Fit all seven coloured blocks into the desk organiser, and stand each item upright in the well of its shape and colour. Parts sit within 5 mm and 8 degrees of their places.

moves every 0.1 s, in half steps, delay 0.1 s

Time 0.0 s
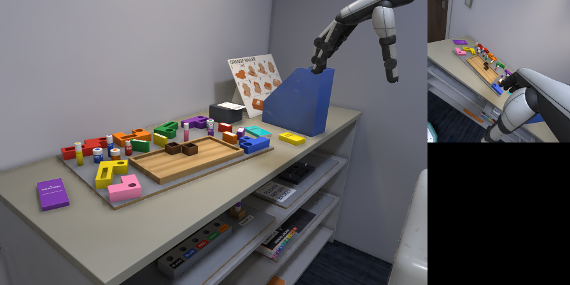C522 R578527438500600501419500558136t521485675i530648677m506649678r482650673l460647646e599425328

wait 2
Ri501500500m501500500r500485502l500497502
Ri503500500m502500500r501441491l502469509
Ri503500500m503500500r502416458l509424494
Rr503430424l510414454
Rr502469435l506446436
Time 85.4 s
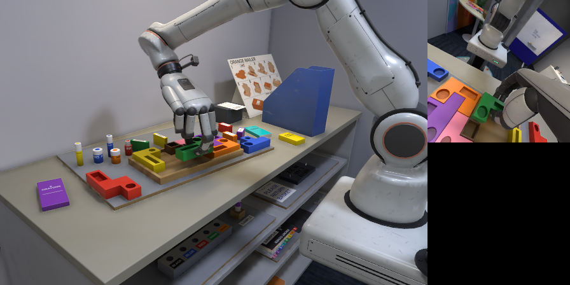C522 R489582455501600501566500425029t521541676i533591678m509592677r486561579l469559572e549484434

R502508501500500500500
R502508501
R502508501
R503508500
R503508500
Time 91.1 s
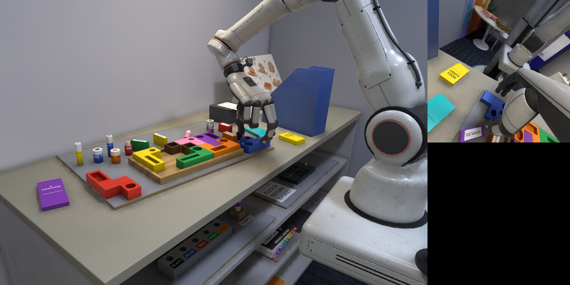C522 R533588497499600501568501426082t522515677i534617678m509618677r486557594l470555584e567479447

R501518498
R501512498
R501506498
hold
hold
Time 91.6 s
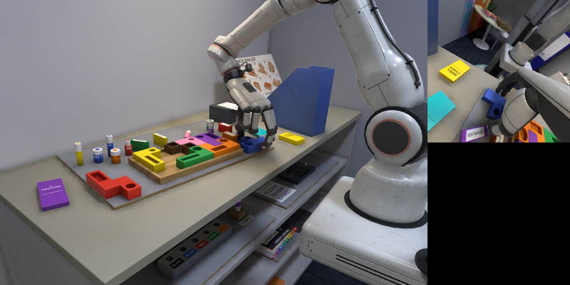C522 R533592497499600501568501426082t522515677i534617678m509618677r486557594l470555584e566480448

Rt500503500i500497500m500498501
Rt500505500i500495500m500496501
Ri500495500m500495500
Rt500504500i500495500m500495500
Rt499504500i500495500m500495500
Rt499504500i500495500m500495500
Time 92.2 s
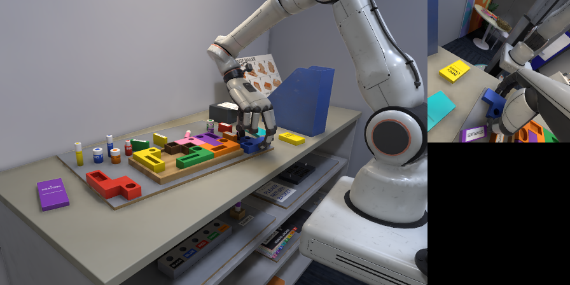C522 R533591497499600501568501426070t522520677i534611678m509612678r486557594l470555584e566480448

Rt500499500i500501500m500495500
Rt501504500i500498500m500498500
Rt501515498i499494499m500494498r500500497l500500497
Rt501526496i499488498m500490497r500500496l501500496
Rt501527495i499487498m500488496r500500496
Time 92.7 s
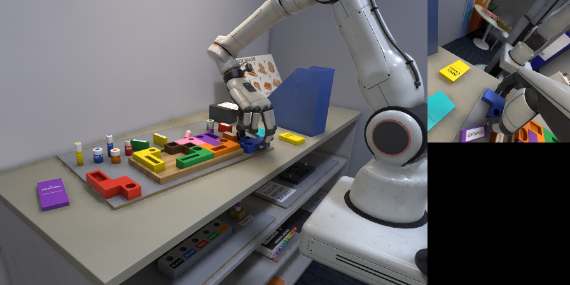C522 R533591497499600501568501426066t522522677i533609678m509609678r486557592l470556583e566480448

Rt502528495i499486498m500486497r500500496l501501496
Rr499500496
Ri499486498r499500496l501501497
Rr500501496l500501497
R501496498
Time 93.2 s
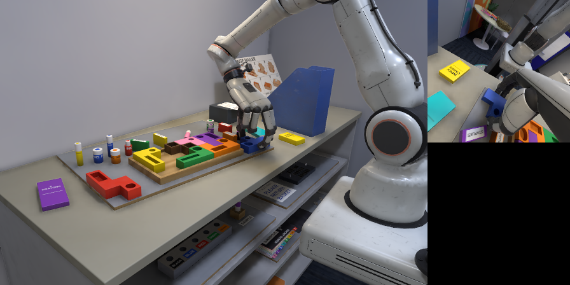C522 R533591497499600501568501426065t521523677i534608678m509609678r486557586l470557577e566480448

R501486498r500501496l500501497
R498472499
R490450494r499501497l500501497
R478436486
R451448474r499502498l500501499
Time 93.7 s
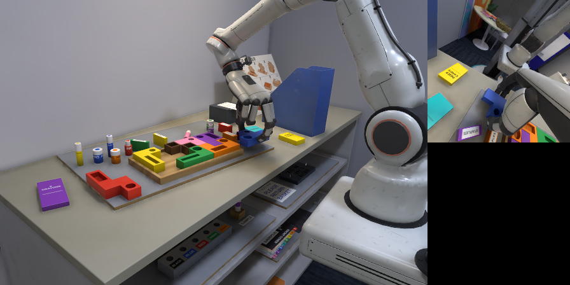C522 R531584496499600501568501426065t521523677i534608678m509609678r486558581l469558573e567479446

R427474465
R408492457
R405500454
R402500452500500500500
R404500453
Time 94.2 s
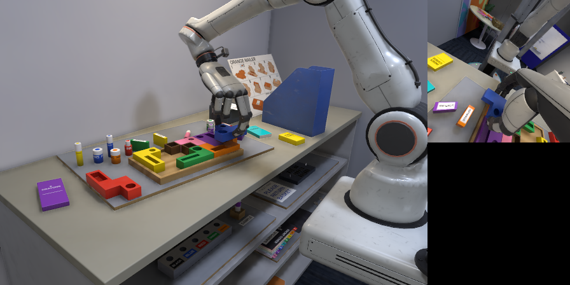C522 R509579486500600501568500426065t521523677i534608678m509609678r485560580l469559573e559482444

R404500453
R404500453
R402500452
R404500453
R413502458
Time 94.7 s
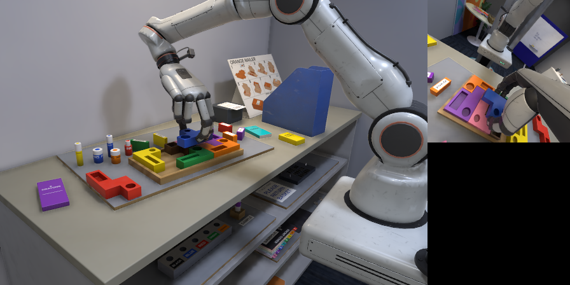C522 R483579473501600501567500426065t521523677i534608678m509609678r485560580l469559573e544491442

R426506467
R451510477
R476510491
R493506499
R500502500
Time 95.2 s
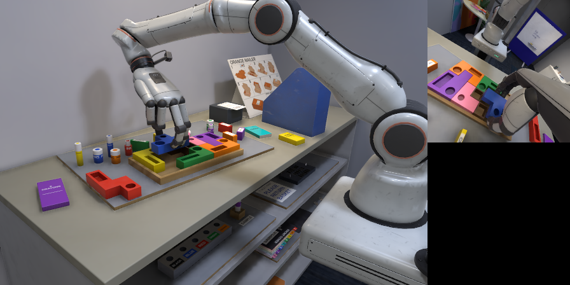C522 R469581466500600501568500426065t521523677i534608678m509609678r485560580l469559573e534502442

hold
R503498500
hold
hold
hold
R502500501499500502500
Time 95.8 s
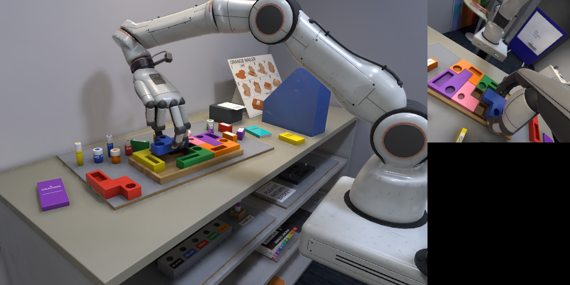C522 R469581466500600501568501426065t521523677i534608678m509609678r485560580l469559573e534502442

R502502501
R503506500499500502500
R503508500
R503508500
R503510500
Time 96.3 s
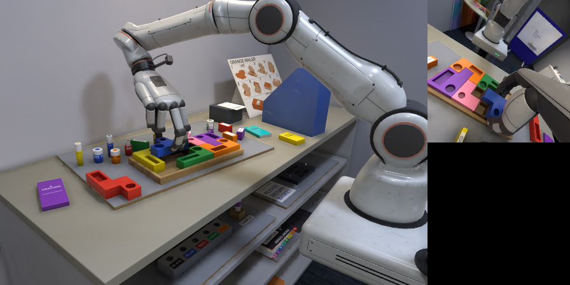C522 R468583466499600500568501426065t521523677i534608678m509609678r485560580l469559573e534502442

R503510500
R502508501
R502508501
R503510500
R503510500
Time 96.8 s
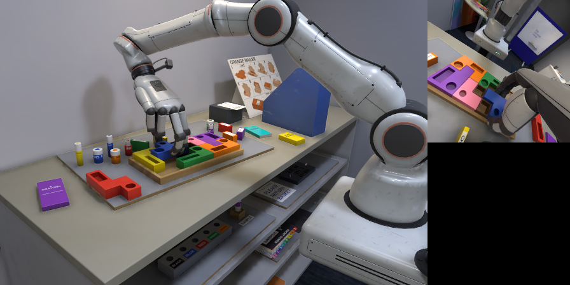C522 R468586466499600500568501426065t521523677i534608678m509609678r485560580l469559573e533503442

R502508501
R500508503
R502508501
hold
Rt503528495m499486496r500502499
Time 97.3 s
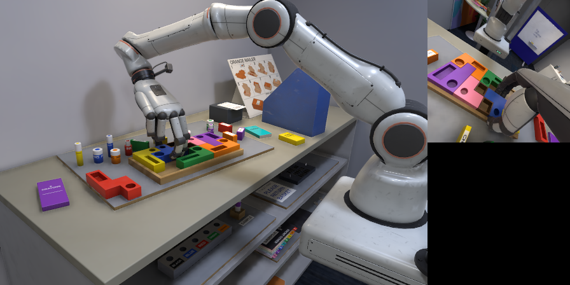C522 R468589466499600500568501426065t521523677i534608678m509609678r485560580l469559573e533504443

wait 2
Rt502517498i499492499m500492498r500500499
Rt500503500i500499500m500499500r500499500
Rt500499500i500501500m500501500
Rt500499500i500501500m500501500
R500500500t500499500i500502500m500502500
Rt500498500i500503500m500502500
Rt500494500i500507500m500508500r500499502l501498503
R503498500t500493500m500507500r500499505l500499505
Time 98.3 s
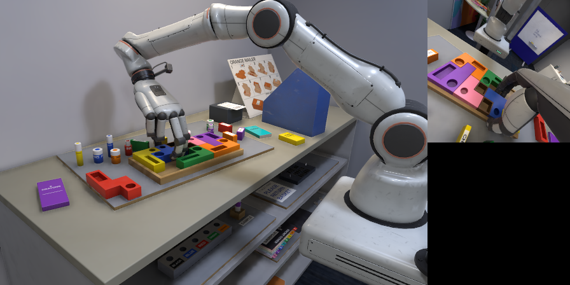C522 R468589466499600500568501426071t521519677i534612678m509612678r486560580l469559573e533504443

Rt500496500m500504500r500496507l501496506
Rt500500499m500502500r500498509l501498507
R503494500t500501500l501499506
R503484500t500501500r500501505
R501470498500498500500r500500503l501500503
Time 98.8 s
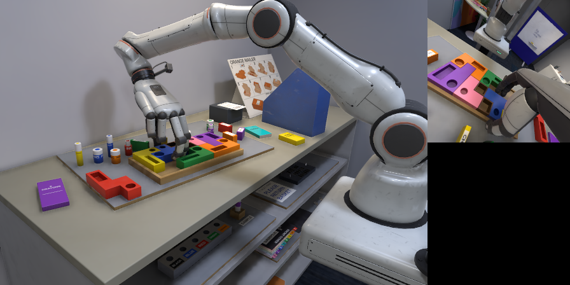C522 R468588466499600499568500426081t521515676i534617678m509618678r486557591l469556582e533504443

R500460494500494500500m500499500
R494464485500488500500r500500502
R489480475500478500500
R484494469500470500500
R483498465501466498500
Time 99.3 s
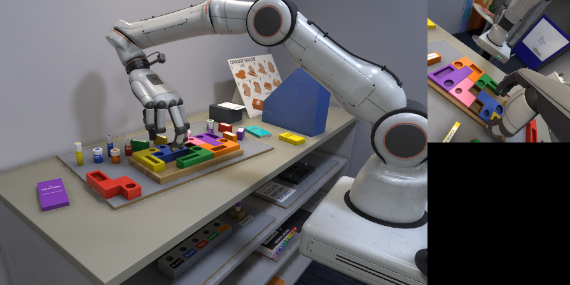C522 R466581462498600499576501436081t521515677i534617678m509617678r486557594l470555585e532503440

R482500462501462498500
R482500459503462500500
R482500459502462501500
R482498459500462500500
R481498461501462498500
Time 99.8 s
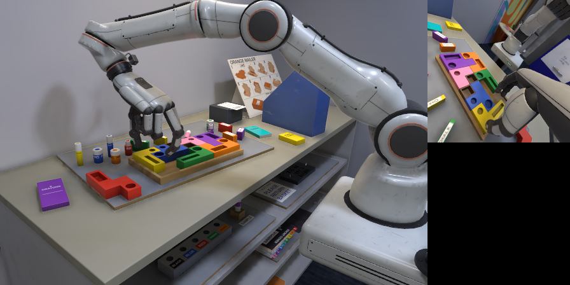C522 R461581452499600500594501466081t521515677i534617678m509617678r486557594l470555585e527505431

R481498461501462498500
R482498459500462500500
R484500460500464500500
R482498462502464501500
R482498462502462501500
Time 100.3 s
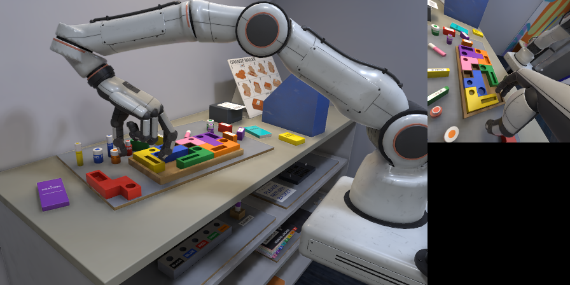C522 R455581441500600500600500501081t521515677i534617678m509617678r486557594l470555585e524506422

R484498460500462500500
R482498462500464500500
R482498462500464500500
R482498462502462501500
R482498459502462501500
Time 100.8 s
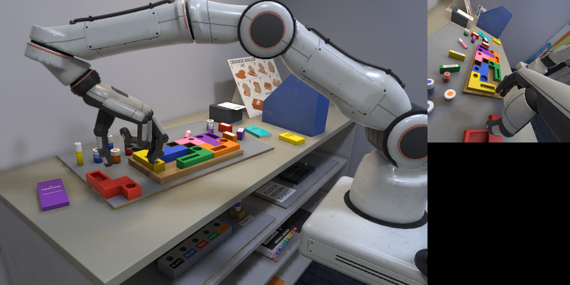C522 R450581430500600500593500536081t521515677i534617678m509617678r486557594l470555585e523506412

R482496459502462501500
R484502463499464502500
R486514467499470502500
R488522474502476501500
R493524484502484501500
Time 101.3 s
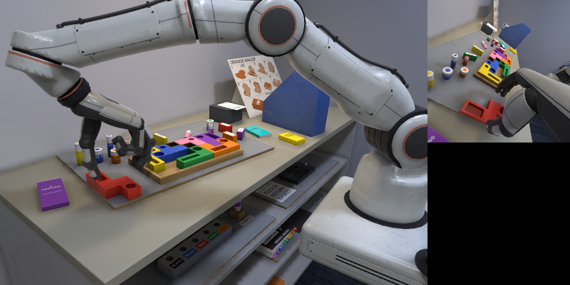C522 R445584420500600500577500564081t521515677i534617678m509617678r486557594l470555585e525504404

R498518493
R501510498499498502500
hold
hold
hold
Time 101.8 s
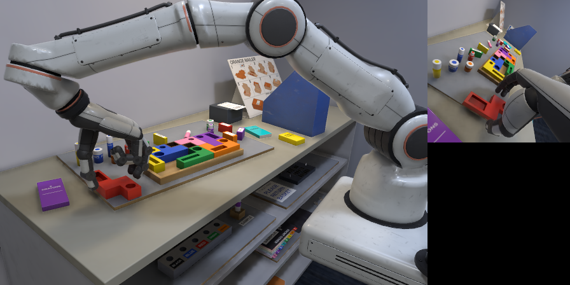C522 R444587419499600501573500568081t521515677i534617678m509617678r486557594l470555585e525504402

hold
hold
hold
R503498503
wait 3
R506500500
R507504501
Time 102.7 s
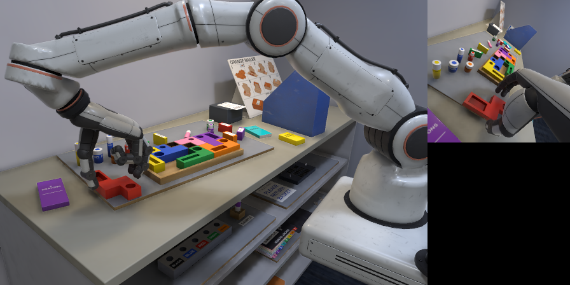C522 R444587419499600501573500568081t521515677i534617678m509617678r486557594l470555585e525504402

R506510500
R503514500
R503512500
R503508500
hold
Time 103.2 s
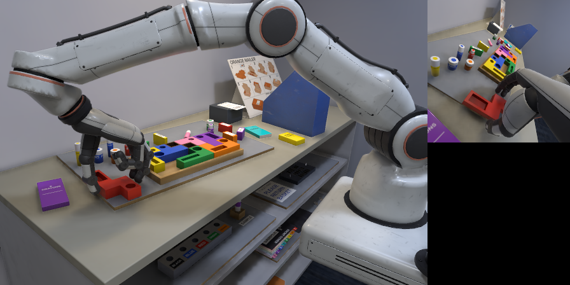C522 R445591419499600501573500568081t521515677i534617678m509617678r486557594l470555585e525504402

hold
hold
Rt500505500i500495500m500495500
R502498501
Rt500505500i500495500m500495500
Rt500504500i500495500m500495500
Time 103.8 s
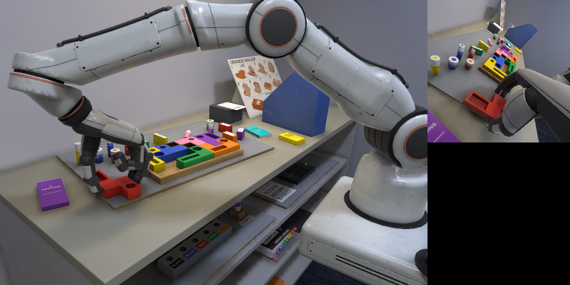C522 R445591419499600501573500568072t522519677i534613678m509613678r486557594l470555585e525504402

Rt500504500i500495500m500495500
Rt500499500i500495500m500495500
Rt500504500i499498500m500498499r500500499
Rt501515498i499495499m500494498r500500496l500501497
Rt501527496i499491498m499491497l501500496
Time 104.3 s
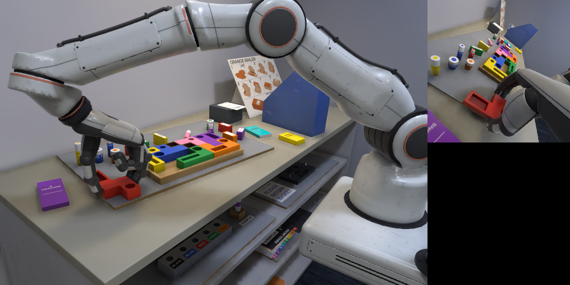C522 R445591419499600501573500568068t521520677i534608678m509609678r486557593l470555585e525504402

Rt502528495i499489498m499488497r500500496l501501496
Rt501528495i499486498m499486497r500500496l501501496
Rm500486497r500500496
Rr500501496l500501497
Rr500501496l500501497
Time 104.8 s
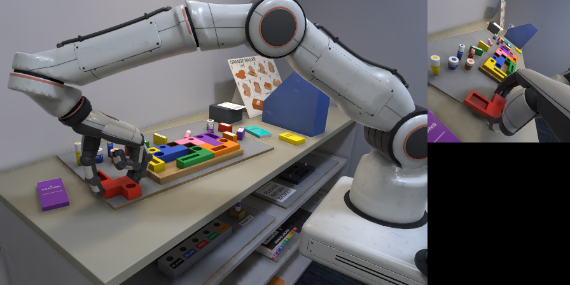C522 R445591419499600501573500568065t521523676i534608678m509609678r486557587l470557578e525504402

hold
R503490500r499501496l500501497
R504480501
R506462505499506502500t502527495r499501497l500501497
R511442509500514500500
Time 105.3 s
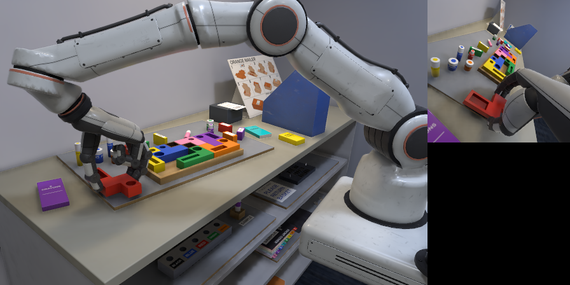C522 R445589419499600500573500568065t521523676i534608678m509609678r486559581l469559574e525504402

R517440514500522500500r500502498
R521458518500530500500
R525478523498534499500
R526492522498536499500
R528498523500536500500
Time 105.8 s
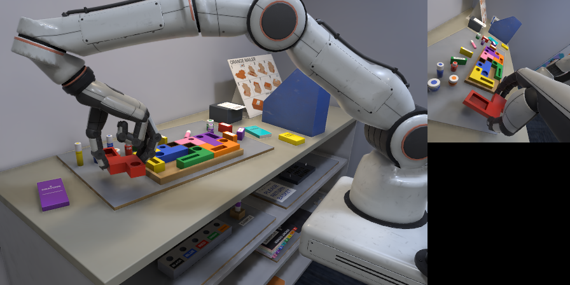C522 R449578423499600500588501548065t521523676i534608678m509608678r486560579l469559572e526502406

R528500523501538498500
R528498523500538497500
R526500522498536499500
R526498522500536500500
R528498523500536500500
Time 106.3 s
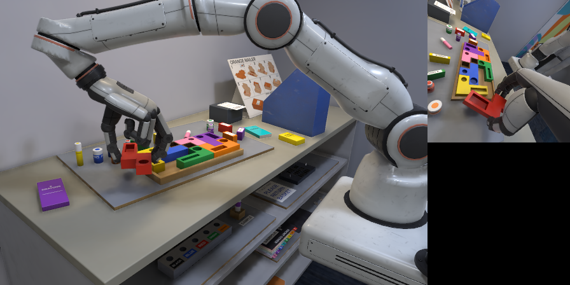C522 R456578429499600500599501515065t521523676i534608678m509608678r486560579l469559572e526502413

R526498522498536499500
R526498525498536499500
R528498523500536500500
R528498523500536500500
R526498522500536500500
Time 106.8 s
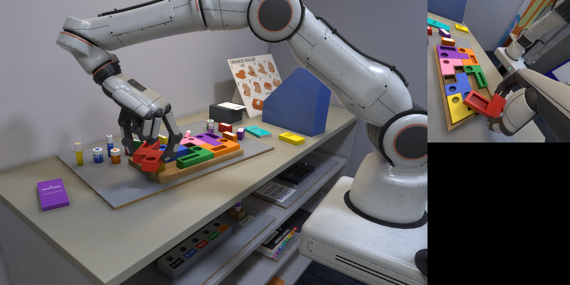C522 R462579435500600501598500480065t521523676i534608678m509608678r486560579l469559572e529499420

R526498522500536500500
R526496522500536500500
R526496522497534500500
R525496523497534500500
R525498523500536500500
